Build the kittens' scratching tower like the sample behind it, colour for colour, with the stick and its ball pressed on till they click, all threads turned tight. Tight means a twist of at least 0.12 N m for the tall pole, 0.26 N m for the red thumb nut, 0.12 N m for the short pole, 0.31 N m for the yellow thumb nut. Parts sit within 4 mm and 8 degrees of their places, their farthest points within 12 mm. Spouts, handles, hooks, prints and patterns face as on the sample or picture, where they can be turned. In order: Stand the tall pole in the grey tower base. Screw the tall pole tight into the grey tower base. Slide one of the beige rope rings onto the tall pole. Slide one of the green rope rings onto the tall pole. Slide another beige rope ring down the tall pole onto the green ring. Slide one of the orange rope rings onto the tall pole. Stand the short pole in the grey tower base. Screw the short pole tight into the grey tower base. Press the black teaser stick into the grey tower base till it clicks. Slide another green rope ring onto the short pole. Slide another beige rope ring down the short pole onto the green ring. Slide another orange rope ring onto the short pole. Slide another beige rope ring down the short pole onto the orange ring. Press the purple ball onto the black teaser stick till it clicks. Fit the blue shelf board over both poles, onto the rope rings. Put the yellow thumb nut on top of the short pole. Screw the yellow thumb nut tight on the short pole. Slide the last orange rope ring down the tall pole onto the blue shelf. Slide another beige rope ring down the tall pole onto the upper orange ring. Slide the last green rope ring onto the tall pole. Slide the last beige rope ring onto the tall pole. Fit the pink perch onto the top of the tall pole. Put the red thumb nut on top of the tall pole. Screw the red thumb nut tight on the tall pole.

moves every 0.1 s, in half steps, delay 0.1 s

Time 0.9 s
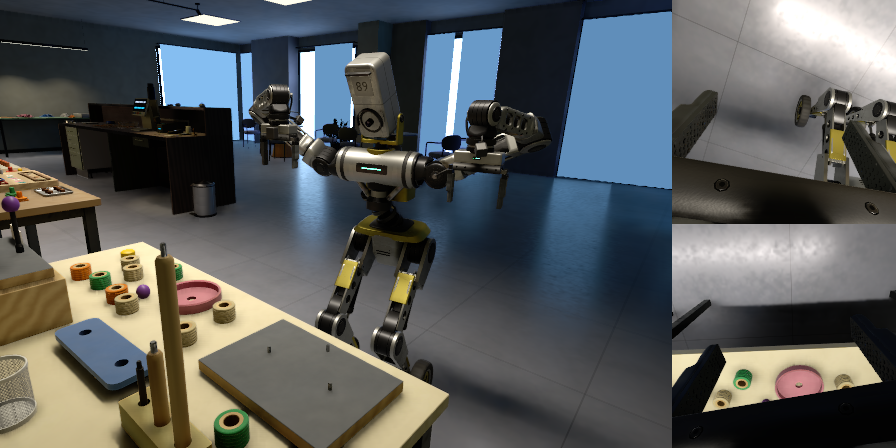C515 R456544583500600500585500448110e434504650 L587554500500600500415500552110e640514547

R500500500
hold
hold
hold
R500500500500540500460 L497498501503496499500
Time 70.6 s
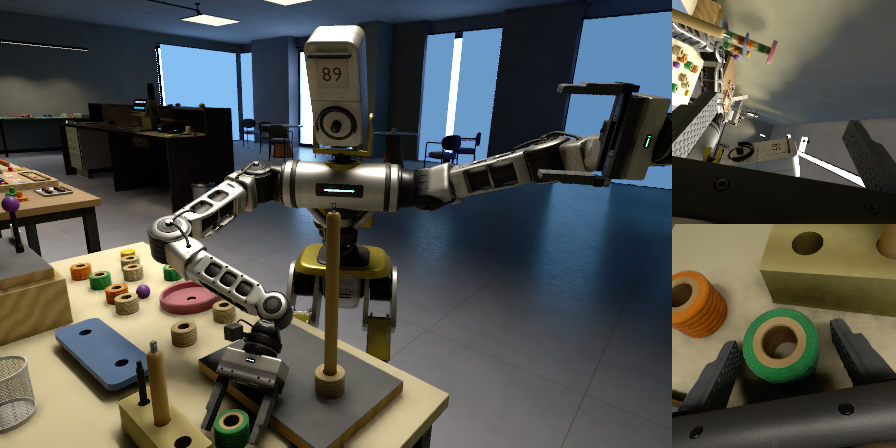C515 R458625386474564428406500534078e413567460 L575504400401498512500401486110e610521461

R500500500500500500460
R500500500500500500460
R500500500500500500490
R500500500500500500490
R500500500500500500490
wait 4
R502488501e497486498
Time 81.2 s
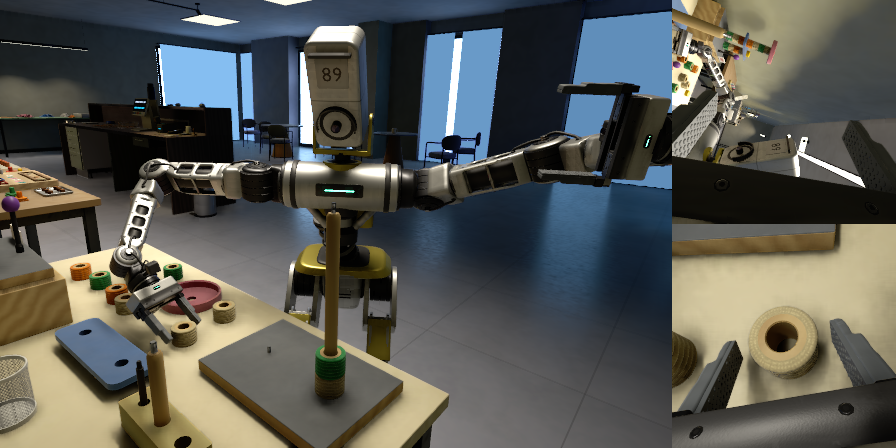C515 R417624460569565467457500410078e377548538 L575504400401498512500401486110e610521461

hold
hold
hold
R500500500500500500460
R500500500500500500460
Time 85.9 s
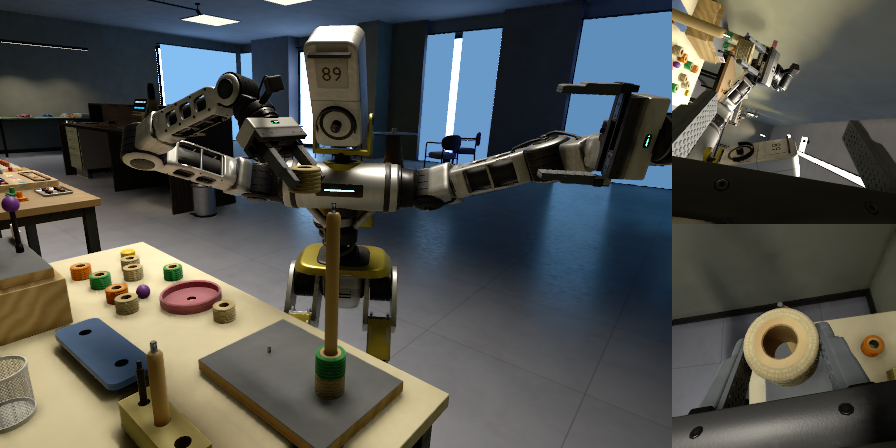C515 R489527419561565453439500421054e397520476 L575504400401498512500401486110e610521461

R552502462
R544510468e538490474
R524524480e517498487
R510536492
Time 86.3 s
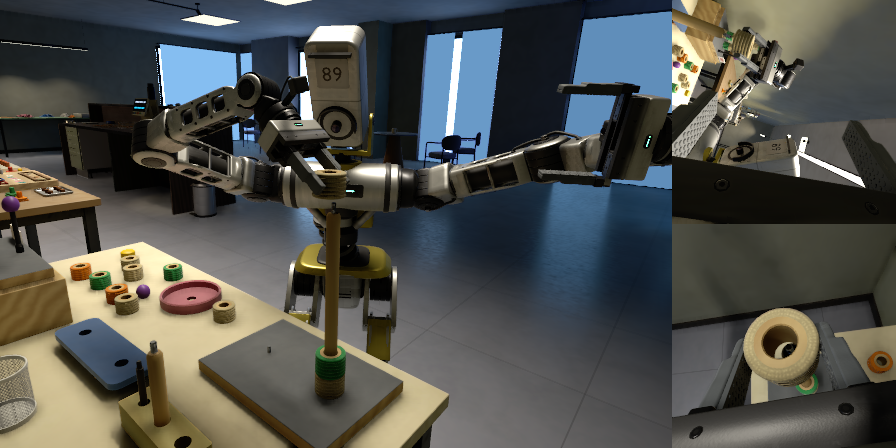C515 R500529411560565454439500421054e407518469 L575504400401498512500401486110e610521461

R501552498
R500566500
R499584502
R499600502
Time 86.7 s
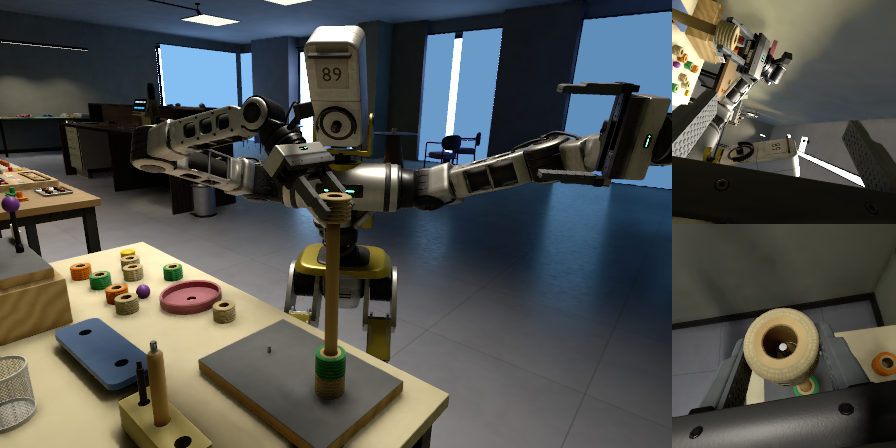C515 R501541410561564453439500421054e404523468 L575504400401498512500401486110e610521461

R500608500
R500612500e489542495
R499612502
R499610502
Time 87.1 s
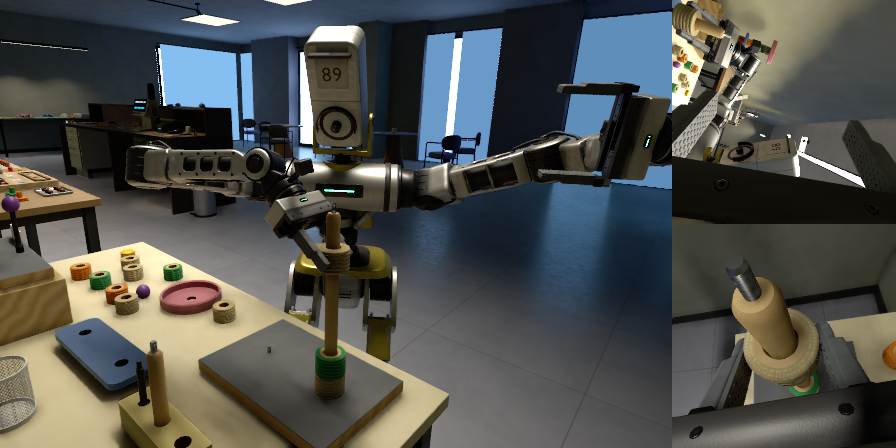C515 R501565410561564453439500421054e402533466 L575504400401498512500401486110e610521461

R500610500
R500608500
R499596502e504550493
R499580502e503540495
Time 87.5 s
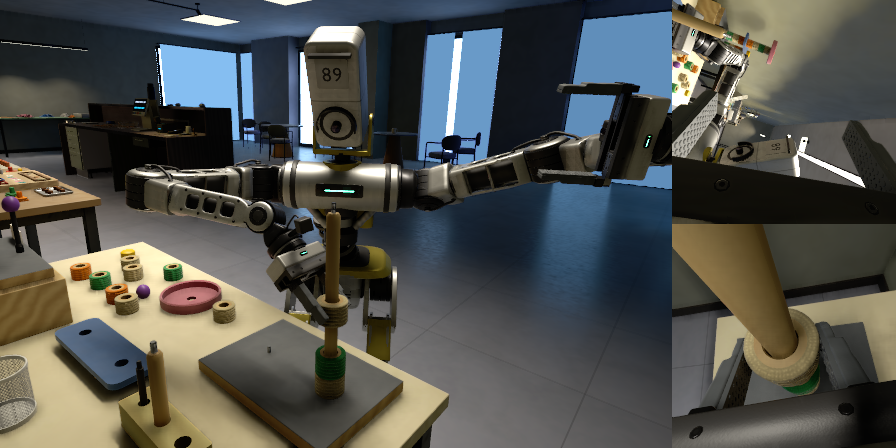C515 R501586410561564453439500421054e402543465 L575504400401498512500401486110e610521461

R500554500
R500530500
R500512500
R500504500
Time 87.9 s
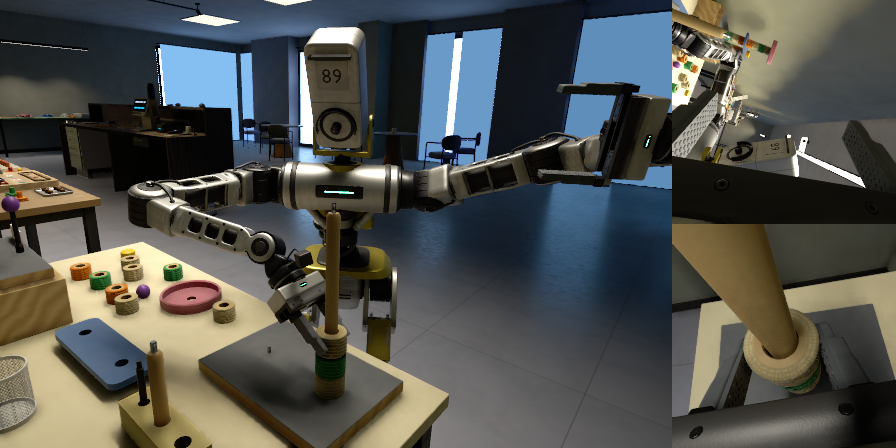C515 R501598410561564453439500421054e402550464 L575504400401498512500401486110e609521461

hold
hold
R500502500500500500518
hold
hold
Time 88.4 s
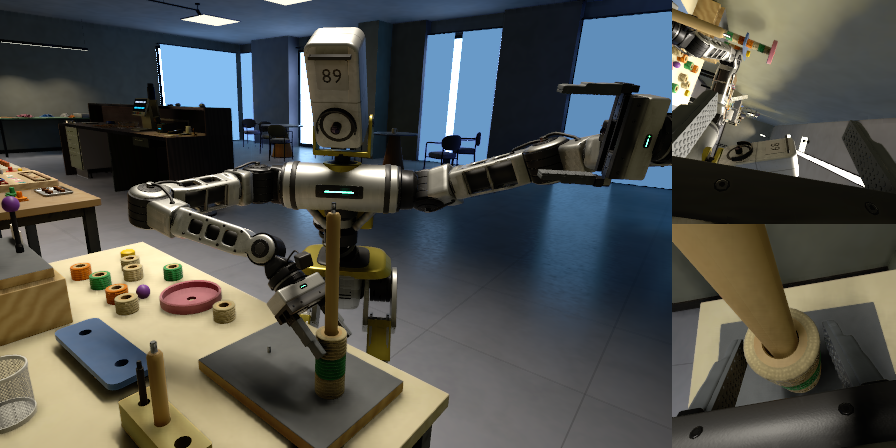C515 R501599411561564453439500421072e402550464 L575504400401498512500401486110e610521461

hold
R495496504
R486492510
R469482519
R451474528500502500500
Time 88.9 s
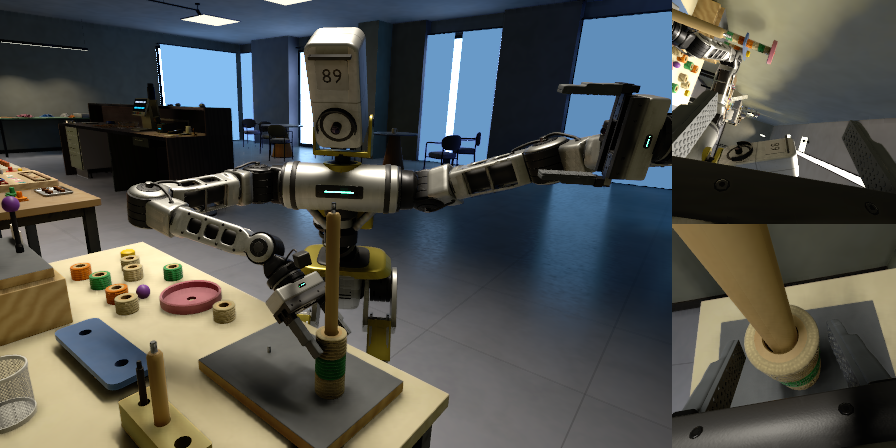C515 R499598412561564453439500421072e399549467 L575504400401498512500401486110e610521461

R434482518500510500500e451484547
R424502490500518500500
R420518461500526500500
R424532440502532501500
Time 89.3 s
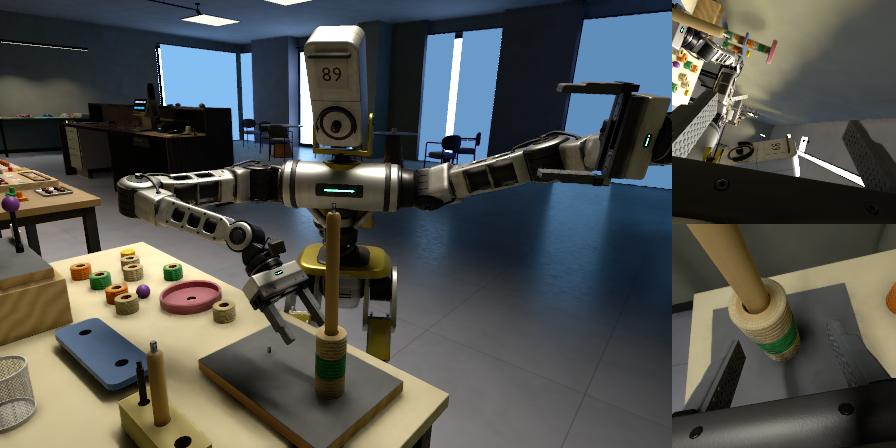C515 R486595414557564449434500425072e392547475 L575504400401498512500401486110e610521461

R435536426502536501500
R450538419500536500500e516524482
R465538414500536500506e530526467
R479536409500536500500e545532455
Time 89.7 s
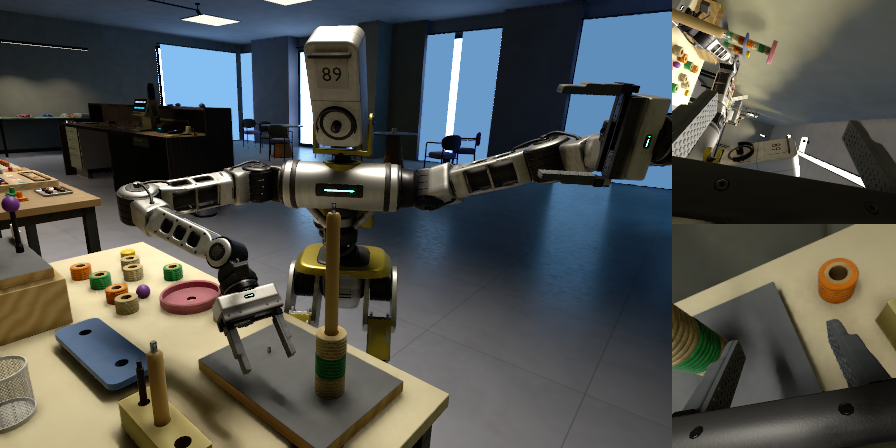C515 R472602399543565437417500444072e392552475 L575504400401498512500401486110e610521461

R494534411500532500500e550532454
R504528422497528501500e555528454
R507522440499522502500
R507512459500514500500
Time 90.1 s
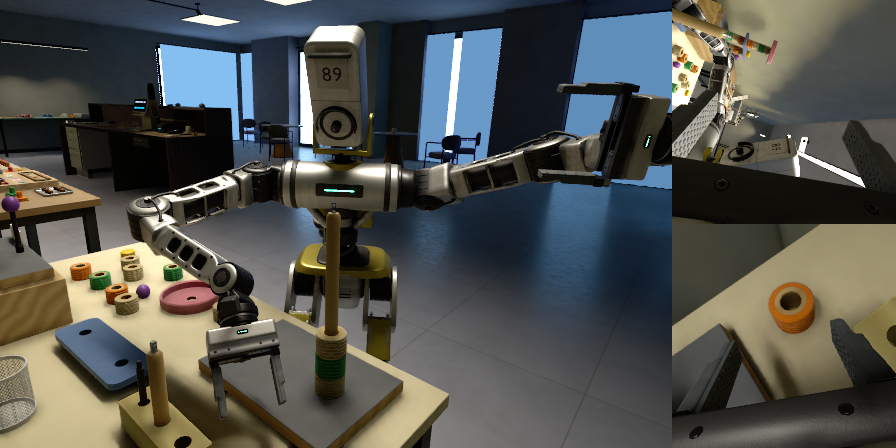C515 R470610379525565428406500467078e404559464 L575504400401498512500401486110e610521461

R505506477
R503502492498502499500
hold
hold
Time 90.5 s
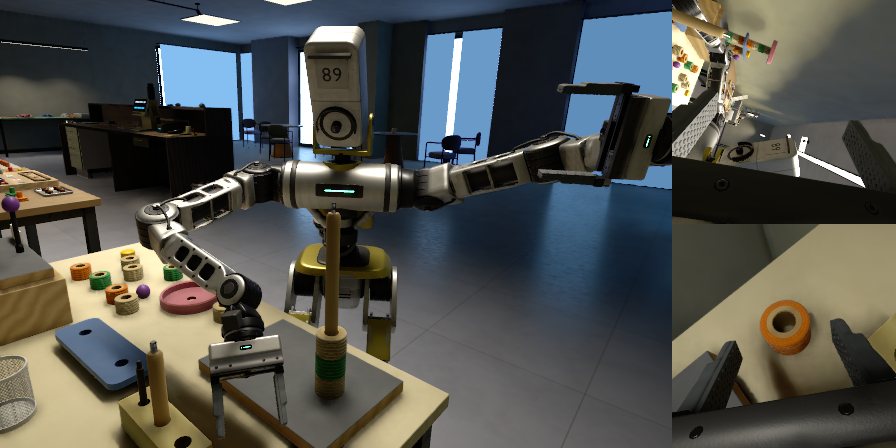C515 R471612375522564427404500472078e407561462 L575504400401498512500401486110e610521461

hold
hold
R503510492
R503520483
R507536474
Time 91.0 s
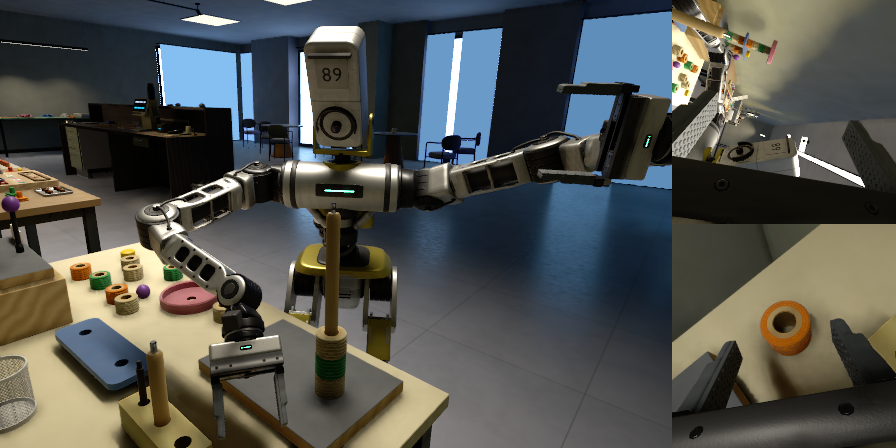C515 R471612374522564426404500472078e407561462 L575504400401498512500401486110e610521461

R510544466
R510544469
R509536475
R506528483
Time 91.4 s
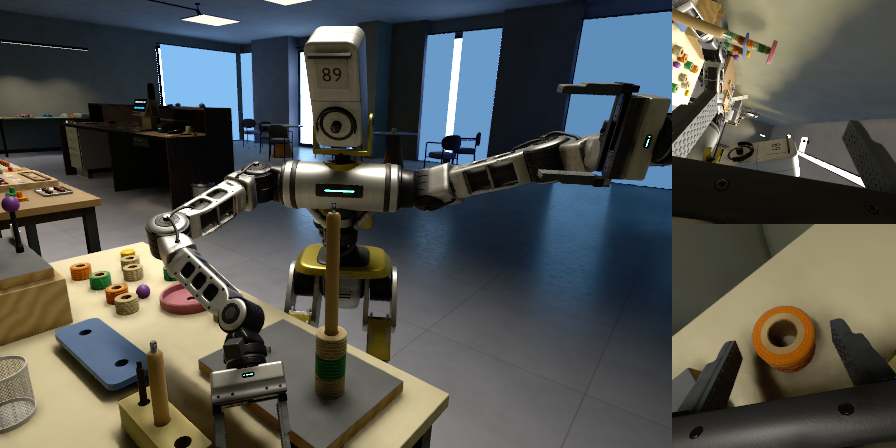C515 R473621368522564427404500471078e414566459 L575504400401498512500401486110e610521461

R504520486
hold
hold
hold
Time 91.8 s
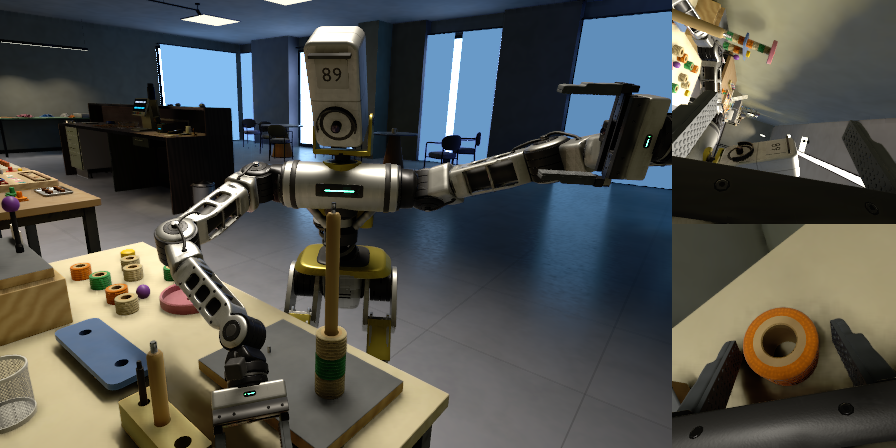C515 R474625365522564427404500471078e418568458 L575504400401498512500401486110e610521461

R500500500499500502460
R501500498499500502460
R500500500500500500460
R500500500500500500490
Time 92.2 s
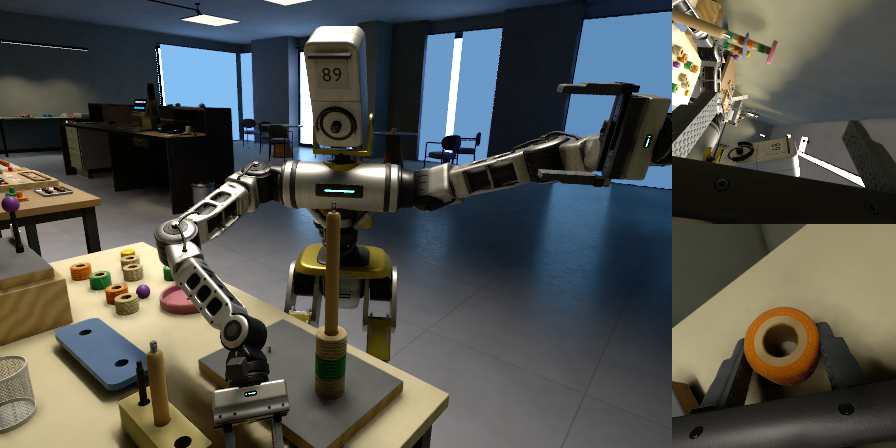C515 R474625365522564426404500471053e418568458 L575504400401498512500401486110e610521461

R500500500500500500490
R500500500500500500490
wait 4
R500488500
R502472501e496480495
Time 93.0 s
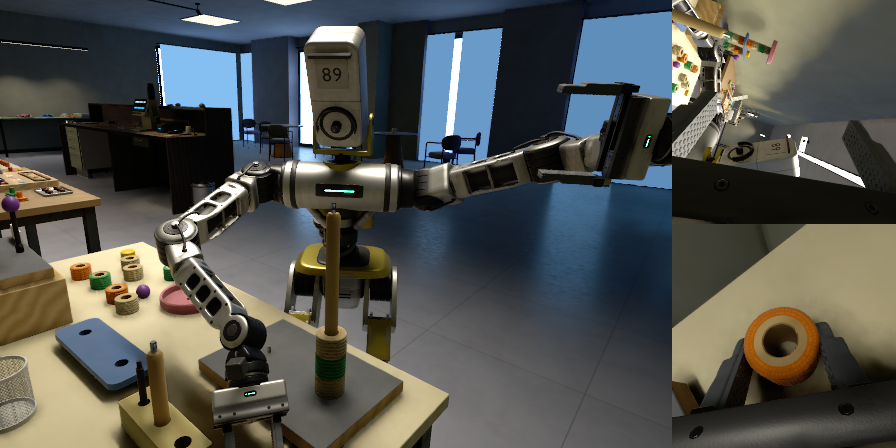C515 R474625365522564426404500471053e418568458 L575504400401498512500401486110e610521461

R503448507500498500500e486462496
R504430517502494501500
R506416528502486501500
R510410540501480498500
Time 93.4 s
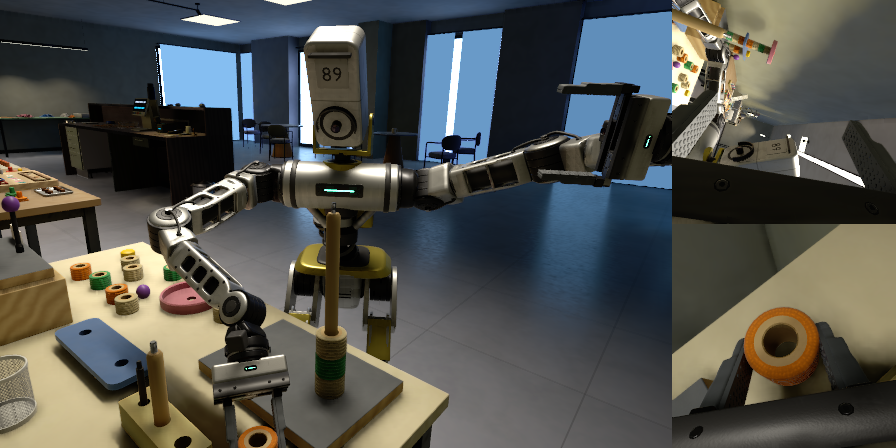C515 R475610368525565428406499467053e412559459 L575504400401498512500401486110e610521461

R512410548501478498500
R513408551500476500500
R514408553500474500500e463442524 Le500500500
R514408556500474500500
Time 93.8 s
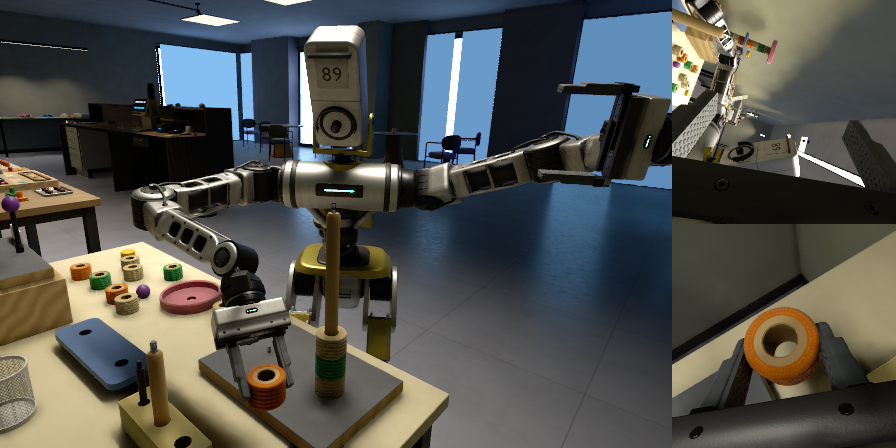C515 R477593377536564432412500453053e405551462 L575504400401498512500401486110e610521461

R514408556500474500500
R514406553500474500500
R514408553501474498500
R512408555501474498500
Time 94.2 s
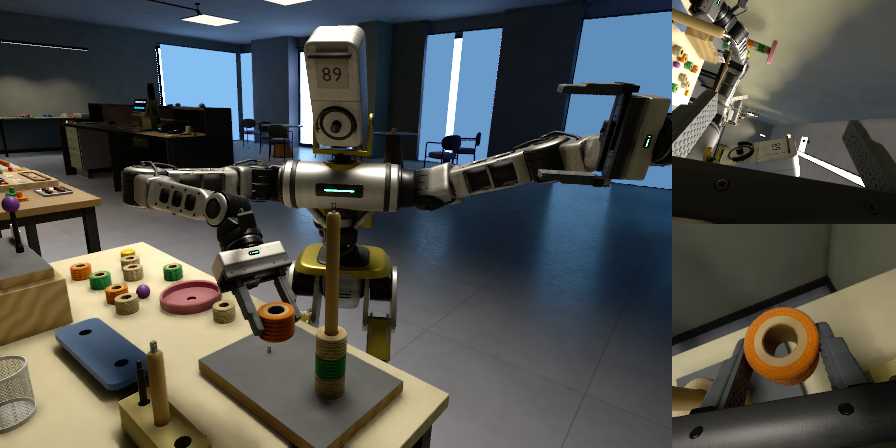C515 R480571391549564442424500435053e398538469 L575504400401498512500401486110e610521461

R512408555500474500500
R512406555500474500500
R514408556500474500500e495466516
R512408555500476500500
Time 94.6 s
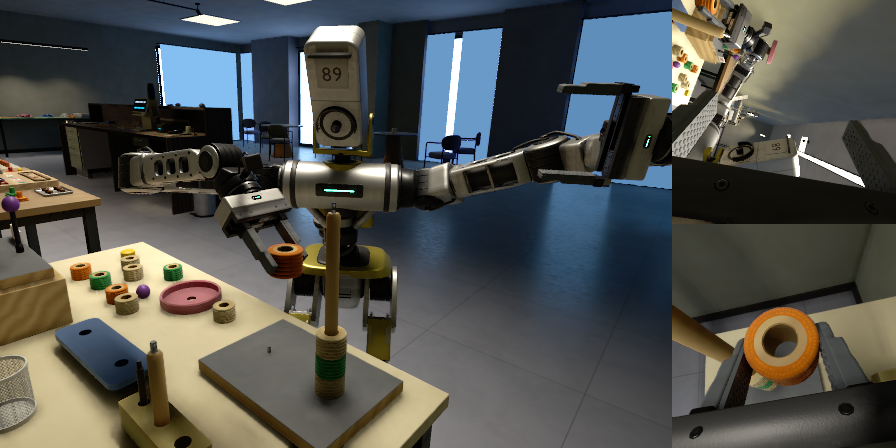C515 R482554402558564451436500424053e395534472 L575504400401498512500401486110e610521461

R511410554500476500500
R510414551500476500500
R510426544500480500500
R510440537501484498500
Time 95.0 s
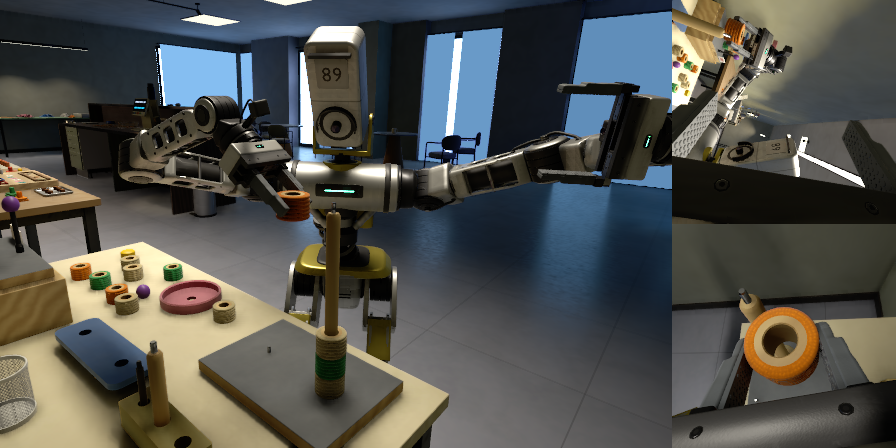C515 R485535413566565461450499413053e395528475 L575504400401498512500401486110e610521461

R506460525501488498500
R503476514500492500500
R501488506
hold
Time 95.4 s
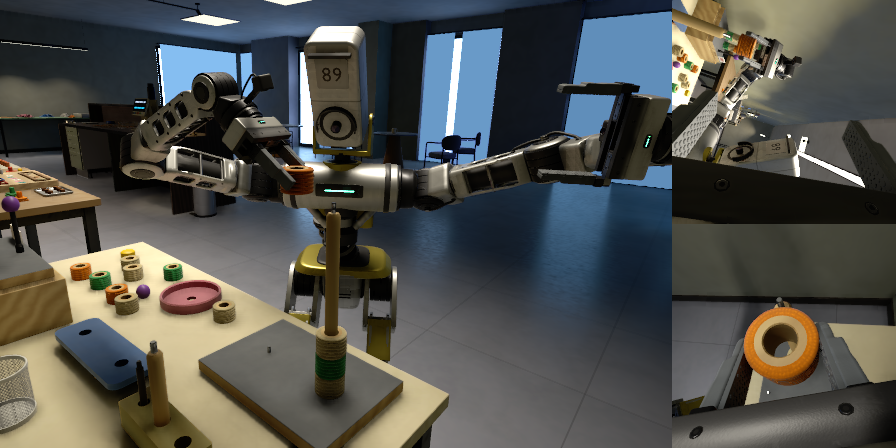C515 R486527418569564467457500410053e396525475 L575504400401498512500401486110e610521461

hold
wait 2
R513500494
R527500487
R544502478
